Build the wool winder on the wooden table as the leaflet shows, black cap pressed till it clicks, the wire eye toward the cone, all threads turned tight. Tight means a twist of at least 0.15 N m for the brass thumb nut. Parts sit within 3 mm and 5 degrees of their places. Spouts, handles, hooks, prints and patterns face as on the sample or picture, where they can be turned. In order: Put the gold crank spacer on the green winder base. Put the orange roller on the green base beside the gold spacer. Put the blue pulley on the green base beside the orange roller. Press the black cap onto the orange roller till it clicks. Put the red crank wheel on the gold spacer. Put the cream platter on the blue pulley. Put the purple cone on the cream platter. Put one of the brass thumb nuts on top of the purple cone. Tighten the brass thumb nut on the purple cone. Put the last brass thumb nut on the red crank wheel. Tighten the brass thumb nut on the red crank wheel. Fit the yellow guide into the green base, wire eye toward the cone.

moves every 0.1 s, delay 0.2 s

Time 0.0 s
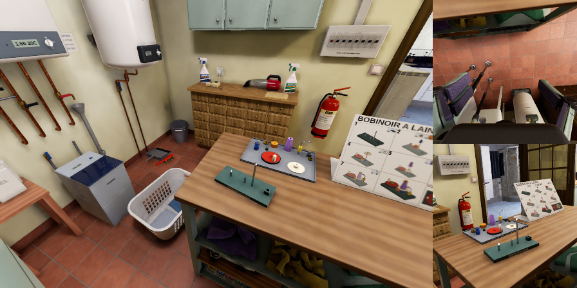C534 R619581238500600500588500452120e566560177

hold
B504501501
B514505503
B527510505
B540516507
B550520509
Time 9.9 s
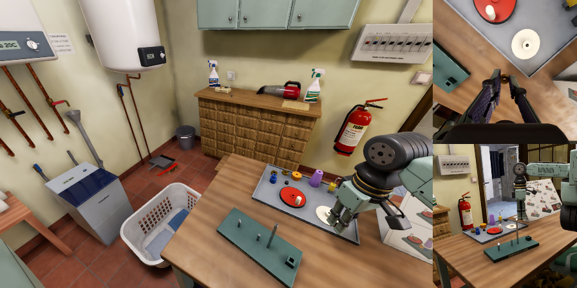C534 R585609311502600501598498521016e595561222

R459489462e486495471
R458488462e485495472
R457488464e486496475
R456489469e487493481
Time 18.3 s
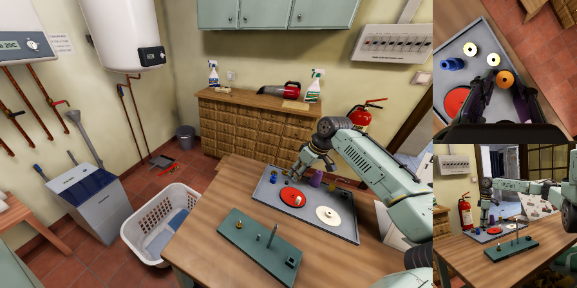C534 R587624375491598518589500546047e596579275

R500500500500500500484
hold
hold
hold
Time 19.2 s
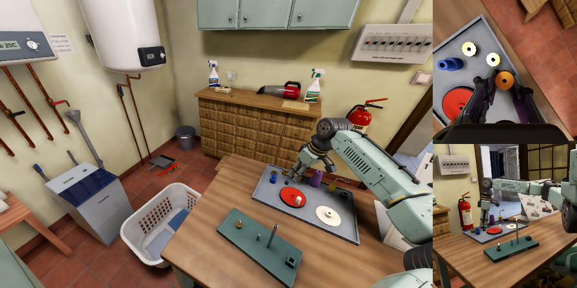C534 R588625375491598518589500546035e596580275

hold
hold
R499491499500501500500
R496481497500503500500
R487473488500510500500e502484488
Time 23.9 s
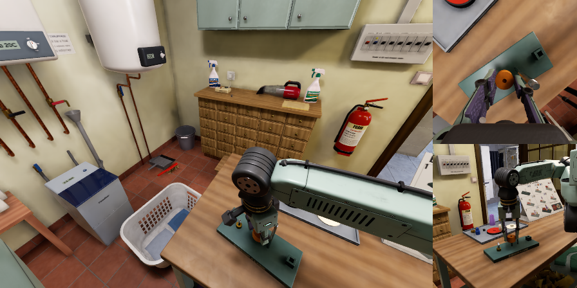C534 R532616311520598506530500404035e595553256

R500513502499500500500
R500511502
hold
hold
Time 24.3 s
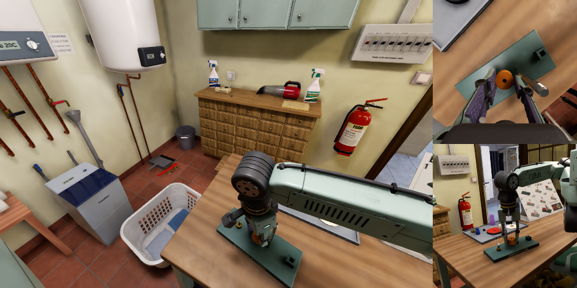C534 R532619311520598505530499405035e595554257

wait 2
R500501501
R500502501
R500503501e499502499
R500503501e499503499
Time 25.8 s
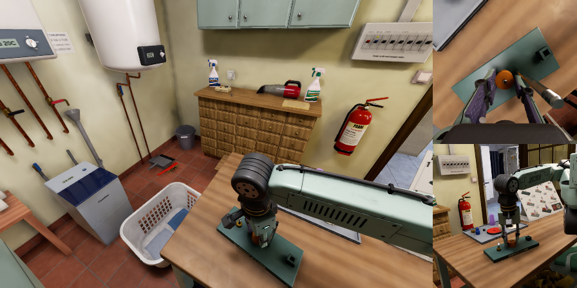C534 R532620311520598505530499405037e595554258

hold
hold
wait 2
R500490500
R500479500
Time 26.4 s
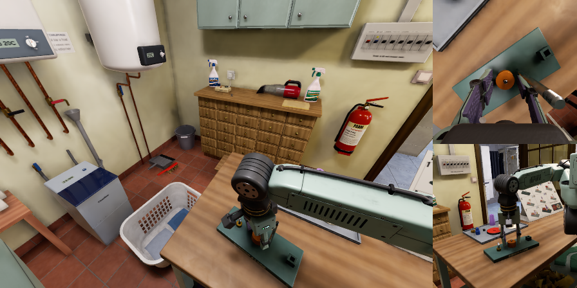C534 R532620311520598506530500404048e595554257

R500465500
R500454500
R500447500
R500447500
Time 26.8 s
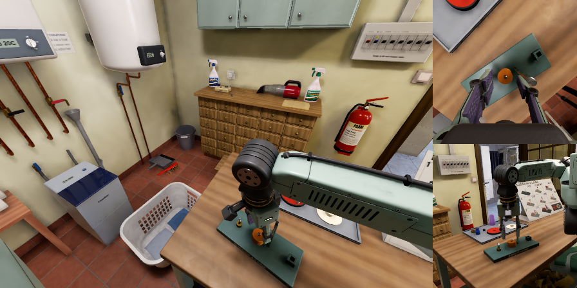C534 R532606311520598506530500404048e594550255

R501445500
R502449503499498500485
R508463517499492501500
R514482531498486502500
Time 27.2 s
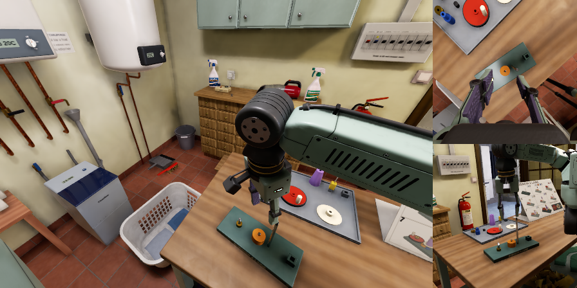C534 R532583312519598506531500405047e591543254

R519502539498483503500
R519514541498482503500e506522519
R519520541498481503500e503512511
R520522541499481503500e502512511
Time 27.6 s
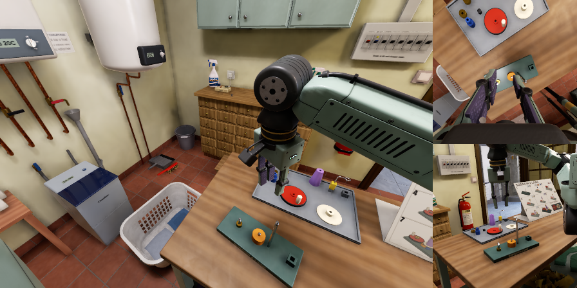C534 R539581326513599507551499414033e592549262

R520522541499481502500e503517517
R519523541498481502500e502520522
R519523542498481503500e498509519
R520523541498481502500e497507518
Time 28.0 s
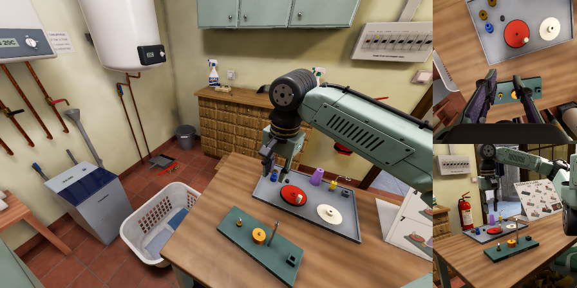C534 R546589341508599506570499429033e593553266

R521521541498481502500e496512524
R520523541498481502500e495518528
R519524540498482501500e493518529
R517524536498484501500e492516527
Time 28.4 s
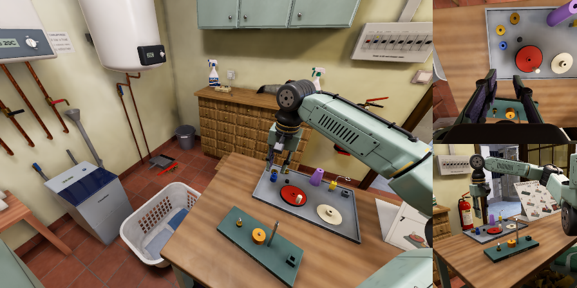C534 R555598358502600503587500451033e592558276

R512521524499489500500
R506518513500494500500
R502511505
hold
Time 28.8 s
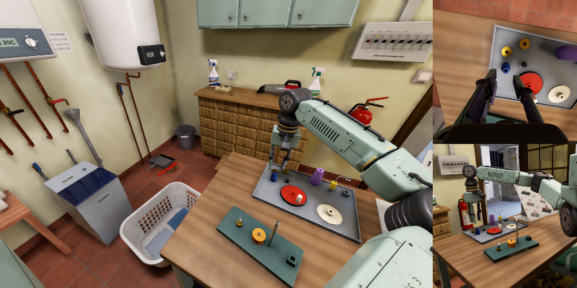C534 R560607371500600500595500468033e589564286

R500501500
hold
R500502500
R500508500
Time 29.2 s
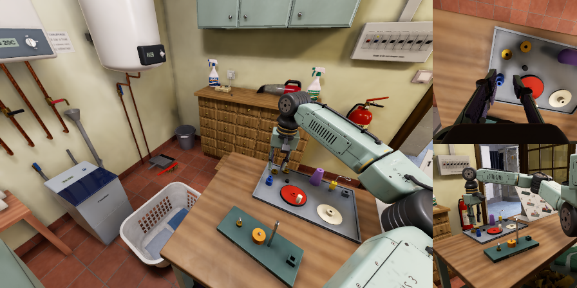C534 R561609371500600501595500469033e589566287

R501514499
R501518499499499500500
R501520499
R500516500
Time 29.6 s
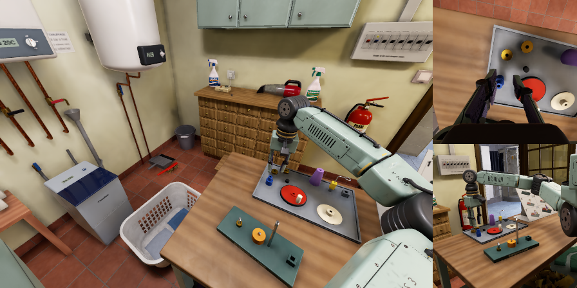C534 R561614371500600500595500470033e590569287

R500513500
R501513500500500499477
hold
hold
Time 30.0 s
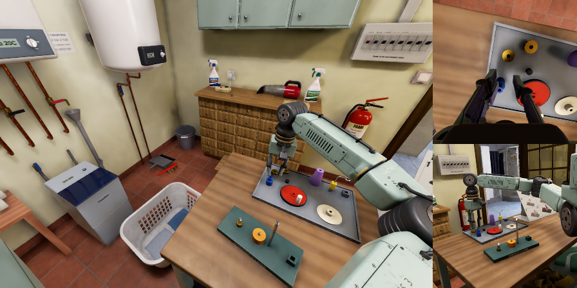C534 R561616372499600500595501470032e590571288

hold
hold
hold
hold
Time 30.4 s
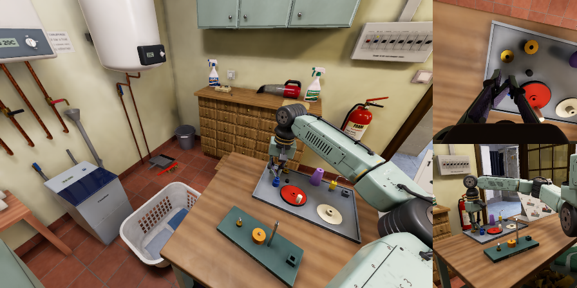C534 R561618371500600500595500470014e590572287

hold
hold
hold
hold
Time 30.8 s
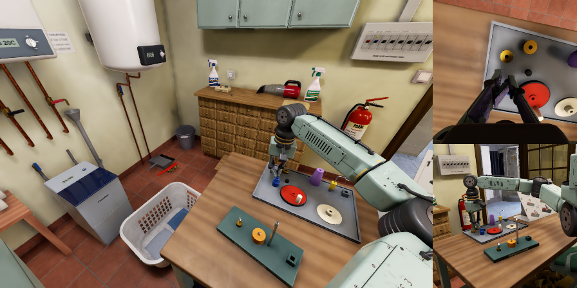C534 R561618371500600500595500470012e590572287

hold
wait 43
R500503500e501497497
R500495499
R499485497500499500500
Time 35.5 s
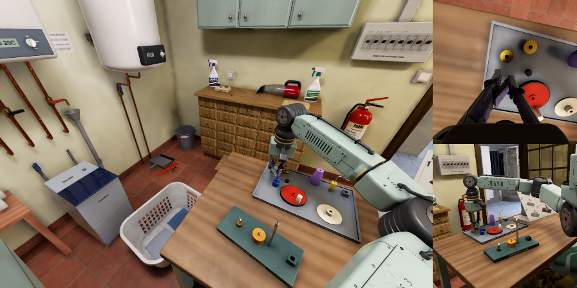C534 R561618371500600500595500470012e590572287

R496472488500493500500
R493462478500485500500e502474483
R489463467500478500500e504468473
R486470461500474500500e506478471
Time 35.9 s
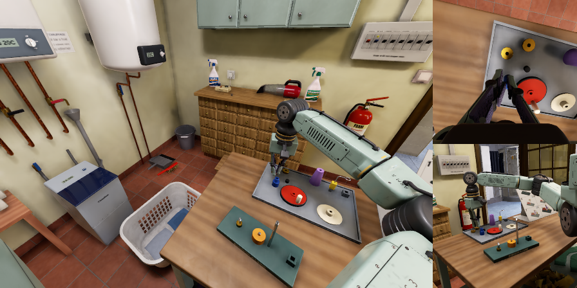C534 R560612369500600500597500474009e590568285

R485475456500472500500e508491472
R485478455499470500500e508494471
R485480454499470500500e504485468
R484480455499470500500e503486469
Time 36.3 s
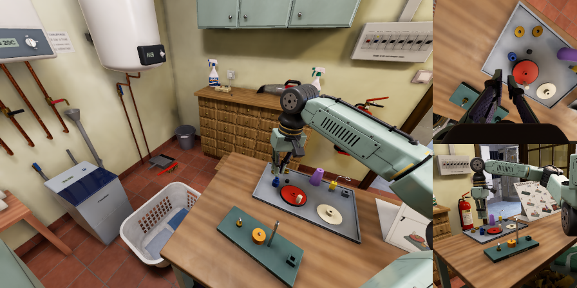C534 R555598354501600501600499509010e593559274

R484480455499471500500e504495474
R485480456499471501500e503494472
R485480455498470501500e501490470
R485480454499470500500e500493473
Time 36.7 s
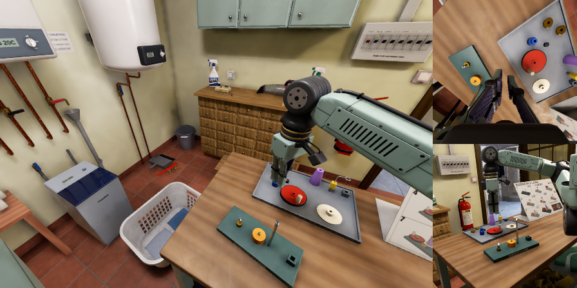C534 R548589332501600502584498554010e595554258

R485481455499470500500e498491471
R486484460499473500500e499495476
R488493469499479500500e501502485
R492503480499486501500e501503488
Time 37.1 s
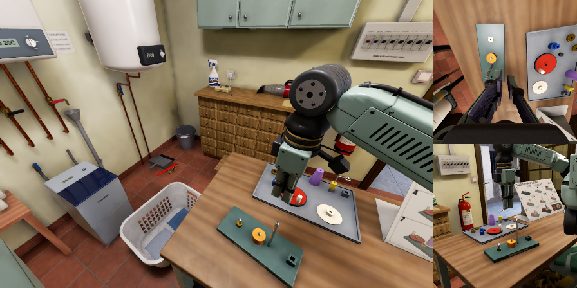C534 R543582316501600502558498581010e595551248

R497507490498493501500e499497488
R499506496e497494490
Re498496495
hold
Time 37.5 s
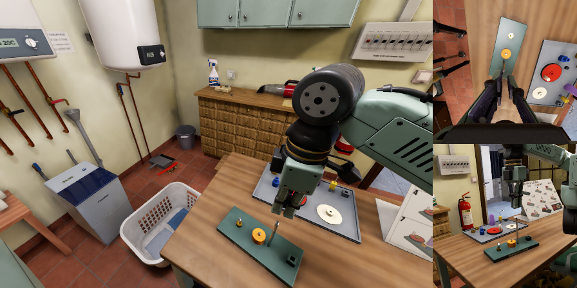C534 R539581306501600501538499592010e594550241

hold
R501491502500500500520
R502484506500500500522
R508492520e498494513
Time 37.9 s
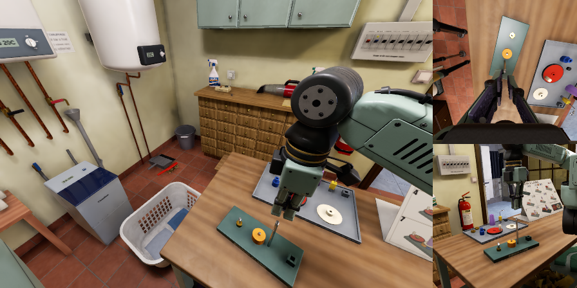C534 R539582306500600500538500592010e594550241

R514506535e500499521
R517517544e502505527
R517522545e502508528
R517524546e502510529
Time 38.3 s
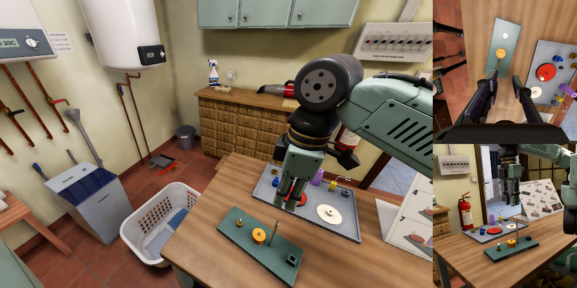C534 R542579314500600500538500592032e594548246

R517525545e501511529
R518525545501500500500e500513529
R518525545e498512529
R517525546e497512530
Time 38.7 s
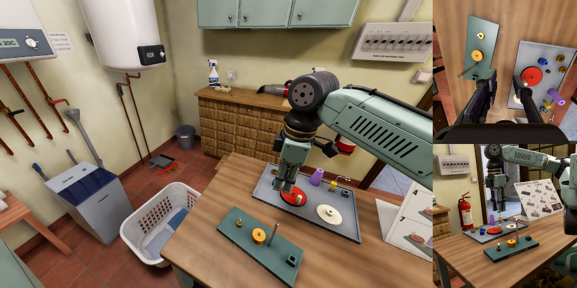C534 R549589333500600499538501592032e594552259

R517525546e496513531
R517525544e495514530
R515525540e494513527
R510523527
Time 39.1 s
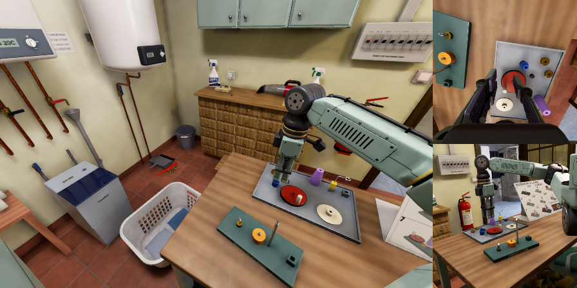C534 R557599352499600499538501592032e593557272

R505518513
R502511504
hold
hold
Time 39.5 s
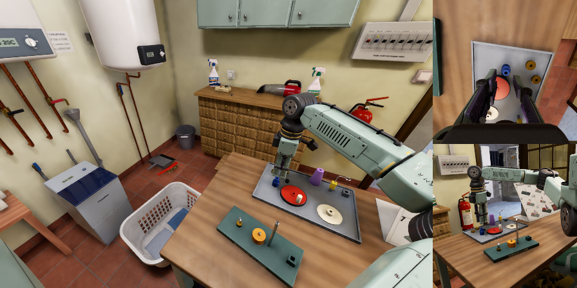C534 R561608364500600500538501592032e591562280

R500499500500500500500
hold
R499501500
R499507501
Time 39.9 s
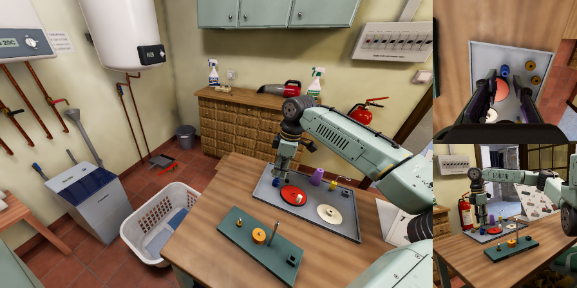C534 R561609364500600500538500592032e591563280

R499514501
R499519501
R500519500e502507500
R500516500e502506499
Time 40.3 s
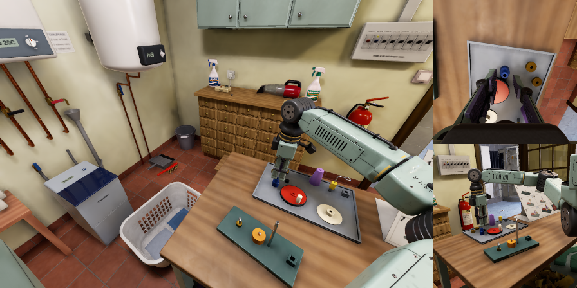C534 R561612364500600500538500592032e592564280

R500511500e501504500
R500506500
hold
hold
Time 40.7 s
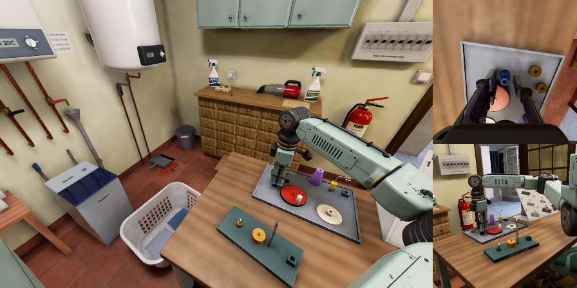C534 R561619364500600500538500592032e593567280

R500500500500500500478
hold
hold
hold
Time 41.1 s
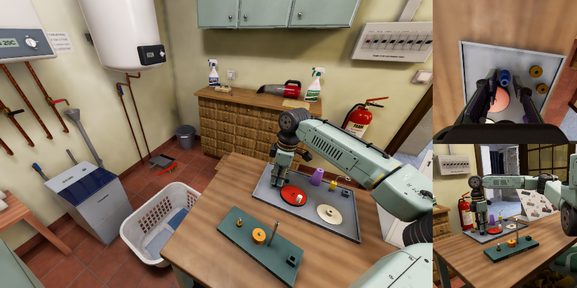C534 R561619364500600500538500592029e593567280

hold
hold
hold
hold
R499491499
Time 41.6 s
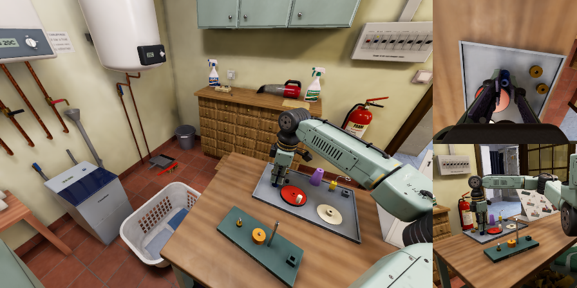C534 R561619364500600500538500592015e593567280

R498481495
R494473483
R489470470e503482480
R486470461e505482472
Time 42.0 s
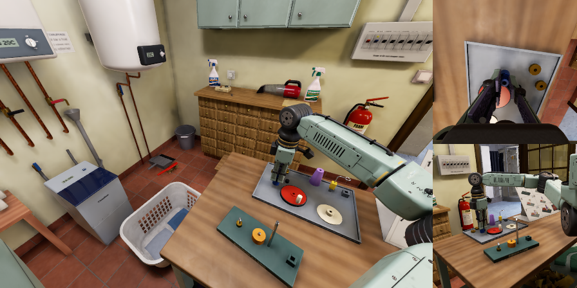C534 R560614363500600500538500592015e592566280

R483472458e504484472
R483474456e504486470
R483474456e503488471
R483474456e501487471
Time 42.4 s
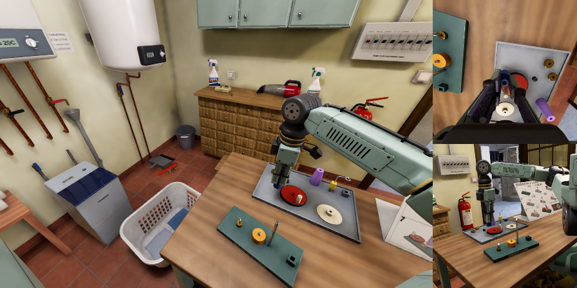C534 R554602347500600501538499592015e594559269

R483473455e500487471
R482473454e499487471
R483474456e498489473
R483475456e497490473
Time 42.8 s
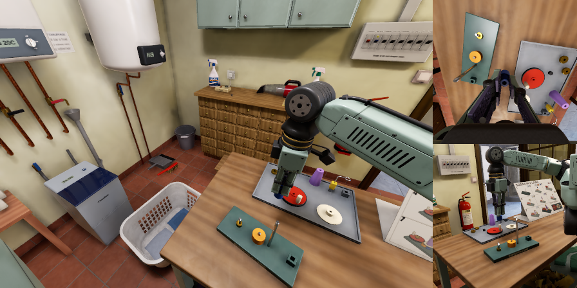C534 R547591328500600501538499592015e595553256

R484478460e497492476
R488489469e498496481
R492500479
R496506490
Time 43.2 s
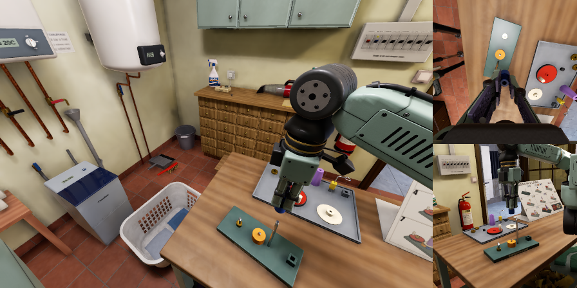C534 R540581311500600501538499592015e594549245

R499505497
R500503500
hold
hold
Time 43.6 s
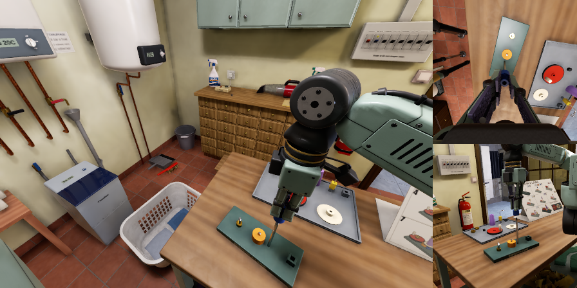C534 R539583307500600500538500592015e594550241

hold
R500501500
R500502500
R500504500
R500505500
R500505500
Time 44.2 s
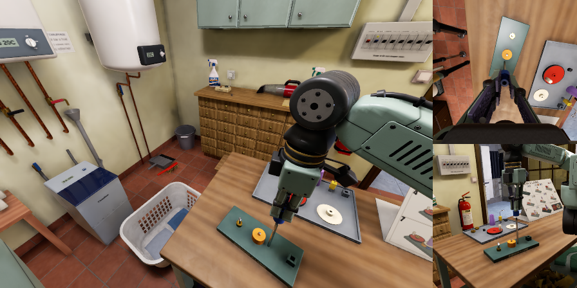C534 R539583307500600500538500592015e594550241

R500505500
R500506500
R500506500
R500505500
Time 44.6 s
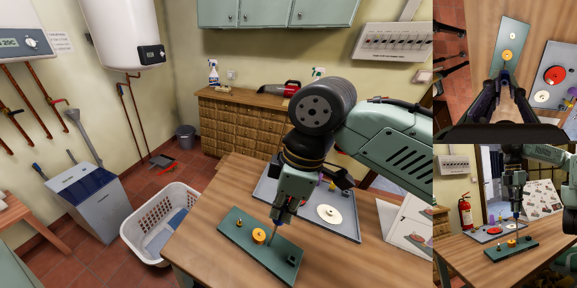C534 R539586307500600500538500592015e595552241

R500505500
R500505500
hold
R500500500
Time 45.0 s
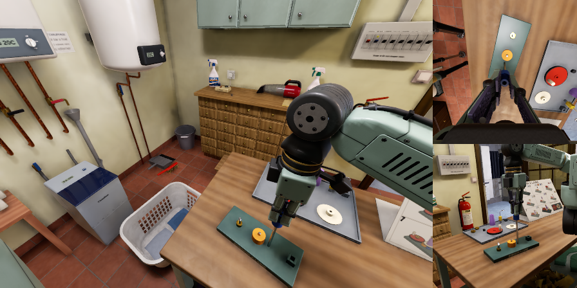C534 R539588307500600500538500592015e595553241

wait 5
R500501500
R499502501
hold
R499502500
R499502499500501501500
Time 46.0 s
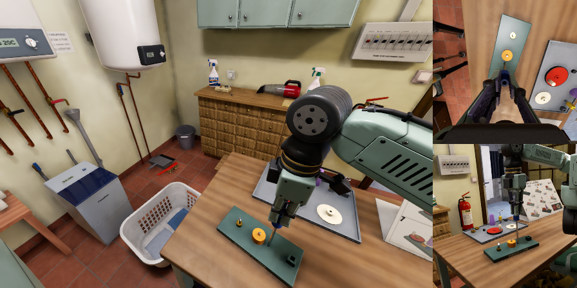C534 R539588307500600500538500592015e595553242

R499502498
R500500498
R501500498
R502500499
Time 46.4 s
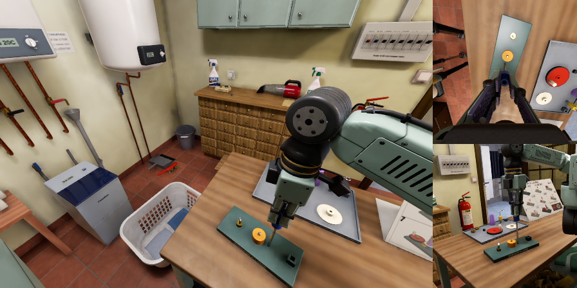C534 R538588306499600500539500592015e596553241

R502500500
R501500501
hold
R500499501
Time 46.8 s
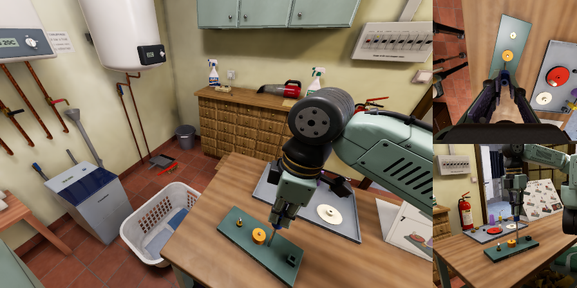C534 R539589306499600500539500592014e596554240

R499499500
hold
hold
hold
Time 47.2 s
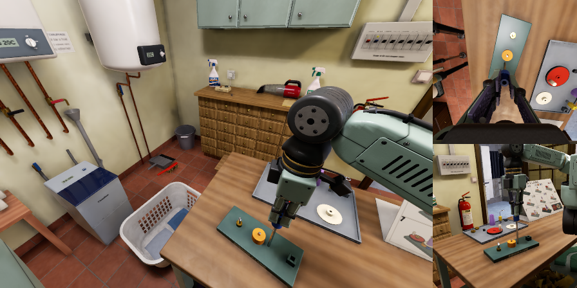C534 R539588307499600500539501592014e596553241

hold
hold
R500500501
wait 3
R500502500
